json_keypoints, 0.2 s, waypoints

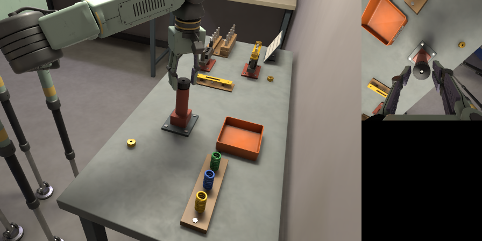R 686 -5 1012, 0 0 -100, -84 -55 0, 50. Base. Camera 799 -657 1394, -13 77 -63, 98 21 5
{"arm": {"points": [685.4, -4.7, 1132.4, 714.8, 14.4, 1012.4, 656.2, -23.8, 1012.4]}, "base": [0.0, 0.0, 0.000]}

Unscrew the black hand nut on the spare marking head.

{"arm": {"points": [685.5, -4.7, 1131.7, 720.6, -2.8, 1011.7, 650.7, -6.7, 1011.7]}, "base": [0.2, -0.1, 0.000]}
